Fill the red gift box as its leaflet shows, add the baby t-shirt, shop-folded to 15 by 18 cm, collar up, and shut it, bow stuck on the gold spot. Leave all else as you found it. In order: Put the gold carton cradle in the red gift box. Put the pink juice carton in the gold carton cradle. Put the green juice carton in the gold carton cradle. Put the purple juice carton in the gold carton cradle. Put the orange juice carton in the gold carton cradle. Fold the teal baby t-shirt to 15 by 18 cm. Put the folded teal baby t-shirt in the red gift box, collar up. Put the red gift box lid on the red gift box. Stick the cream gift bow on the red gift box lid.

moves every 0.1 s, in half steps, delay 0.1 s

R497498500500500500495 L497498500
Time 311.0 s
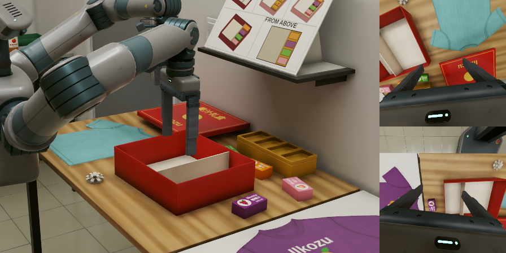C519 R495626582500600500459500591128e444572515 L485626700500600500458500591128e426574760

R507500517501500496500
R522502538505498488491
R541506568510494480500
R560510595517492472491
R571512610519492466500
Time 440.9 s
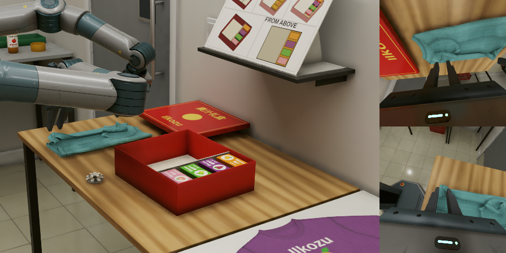C519 R392661706467584543580500560024e460600607 L444656732471587540420500440024e387570733

R479490527470500479500 L456488538472500481500
R476492530473500479500 L453492541472500481500
R476496530473500479500e459446613 L454494540472500481500
R478500531473500479500e452452612 L456500538473500482500
R479506530472500478500e445456608 L461504535476500482500
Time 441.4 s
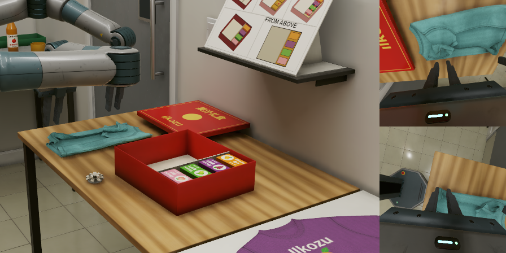C519 R388659712481595525580500561024e454588630 L436655740484596521420500440024e371563757

R478514528472500478500 L461516535476500482500
R478520528473500479500 L464524535478500483500
R481518528478500483500 L468522530481500486500e433528561
R484518521483500485500 L475520523485500490500e452522543
R491512511 L484514512490500494500e473516524
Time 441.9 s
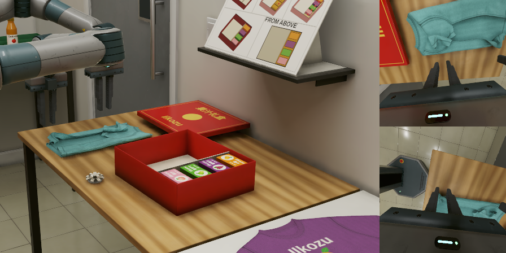C519 R383663720497600503580501561024e439580655 L427658749498600503420501440024e351567776

R496506502495500496500
hold
hold
hold
hold
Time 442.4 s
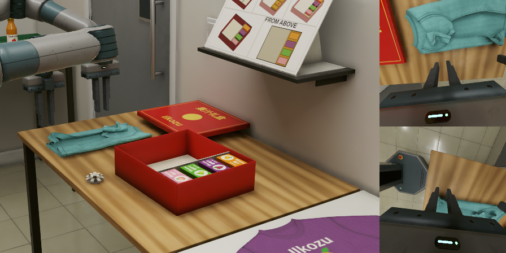C519 R383664721500600500580500561024e437580658 L426660750500600500420500440024e349568778

hold
R500498497 L500496494
R501498496 L501496493
hold
hold
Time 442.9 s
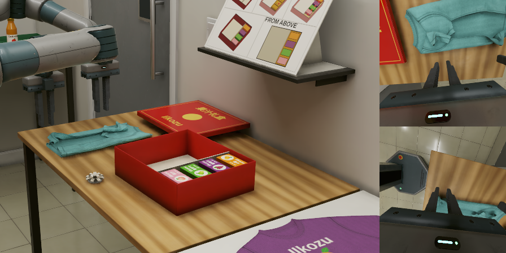C519 R383664721500600500580500561024e437580658 L426660750500600500420500440024e349568778

hold
hold
R500502494501500498497 L502504491
R500506494 L506510487502500501505
R501514493 L510518480
R504520493500502500500 L513522477502498501503
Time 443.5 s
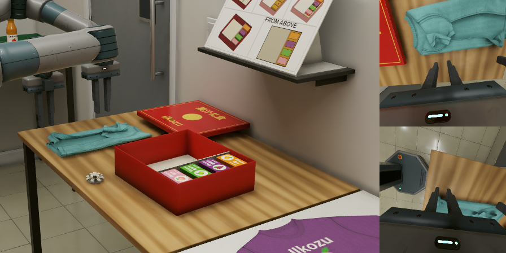C519 R383665720500600500580500561024e437580658 L427661749500600500420500440029e350568777

R504524490 L514526475500498500500
R504524490 L514528475
R504524490500500500493 L513528477
R504524490 L511526478
R504522490 L509522481
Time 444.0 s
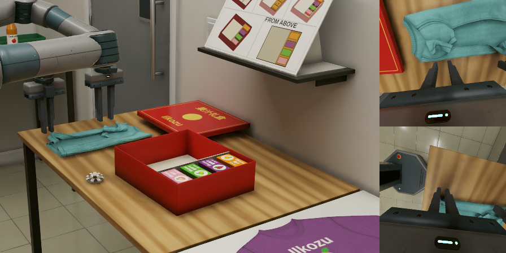C519 R384670719500600500580500560014e438584657 L430667744500600500420500440032e355572774

R504516490 L508516485
R506508487 L508508485
R510500482 L509502484
R515496476 L514496478
R519494472 L518494473
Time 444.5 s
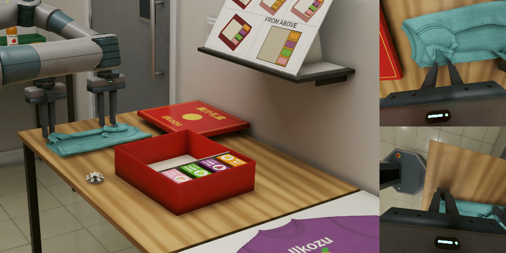C519 R386673716500600500580500560014e440586654 L432670741500600500420500440032e358574772

R521490470 L521490467
R519488472 L521488467
R518484473 L521486467
R515484474 L522486469
R515488474 L522490469
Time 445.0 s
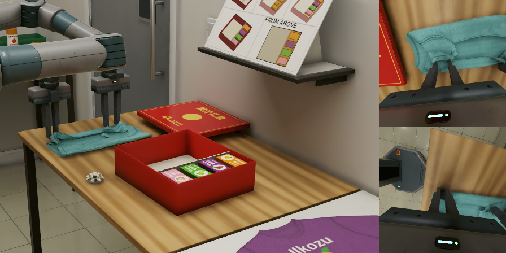C519 R390670711500600500580500560014e444584648 L437668734500600500420500440032e363574767

R514494472 L523494467
R514496472 L521498467
R515498471 L522502466
R515498471 L521504467
R516502469 L521506467e531510468
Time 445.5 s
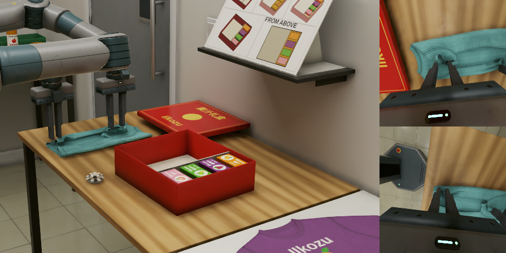C519 R393670705500600500580500560014e447583643 L442668728500600500420500440032e369575762

R518506468 L521510467e528508468
R518510468 L522510469
R516508469 L519508469
R514500472 L515500471
R513486477 L508488475
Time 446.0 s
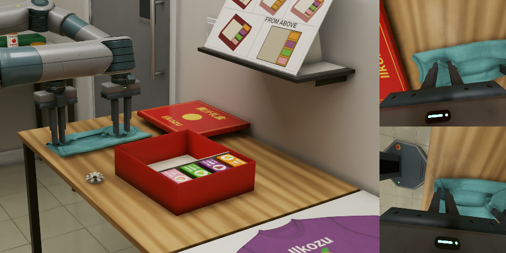C519 R397671699500600500580500560014e451584636 L447670721499600500420500440032e374576756

R509474481 L503476479
R506468487 L500470482
R502470491 L496472486
R501480496 L495480490
hold
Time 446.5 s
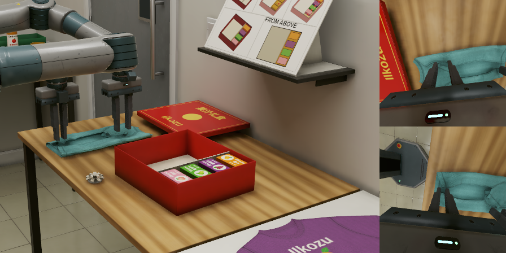C519 R399666696500600500580500560014e452581633 L447666718500600500420500440032e375574755

R498496499
hold
hold
R502496494506500502503 L491492511494500495500
R506494490509500505508 L482486524485500490500
R510492482513500509500 L467480538476500482500
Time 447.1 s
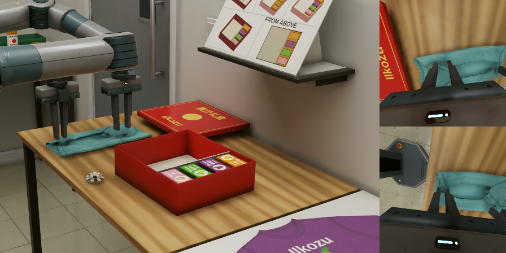C519 R400666695499600501580500560022e454580630 L447664718501600499420500440032e372573758

R514492478516500512505e529512422 L455476543469500478500
R515492476518500513500e530514412 L446476540467500477500
R515492476518500513506e527514412 L443476532470500476500
R514494478516500512500 L439482518476500482500
R513494479516500512500 L439484505482500487500
